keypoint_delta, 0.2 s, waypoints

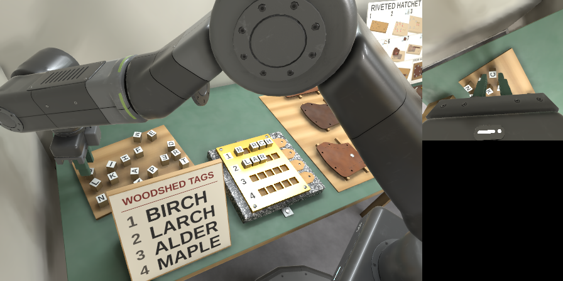R -220 498 360, 1 100 1, -11 0 99, 25. Base. Camera 554, 8 74 67, 99 -10 0

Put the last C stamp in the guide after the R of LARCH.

R500503500499499500498499500 B500500500
